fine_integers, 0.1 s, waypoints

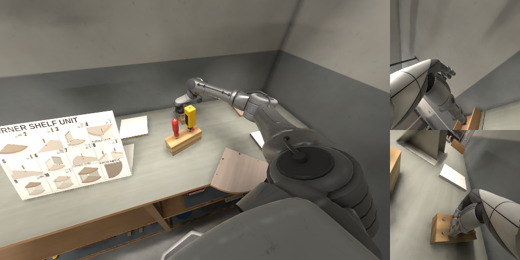R 738 -332 40, 3 5 -100, 52 85 6, 0, tips 18 40 123, 19 60 124, 7 47 78, -11 43 70. L 643 497 471, 69 32 -65, -68 -2 -73, 104, tips 9 10 133, 25 -112 135, 7 -113 135, -11 -113 131. Base. Head -33 45. Camera 124 -44 592, 59 -38 -71, -54 -84 0
73809,-33184,3982,8402,30068,943,0,1792,4019,12253,1909,5968,12384,683,4675,7831,-1070,4334,6984,64311,49654,47120,-17718,14977,-4422,10370,877,991,13309,2490,-11244,13485,651,-11258,13531,-1136,-11319,13131,0,0,0,-5717,7930

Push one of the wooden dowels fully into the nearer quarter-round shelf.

73776,-33234,4050,8410,30083,814,89,1847,4536,12089,1974,5513,12224,683,4673,7492,-1069,4334,6577,64292,49585,47169,-17712,14898,-4466,10370,877,986,13311,2492,-11249,13484,651,-11251,13532,-1136,-11318,13131,0,-3,-7,-5636,7915
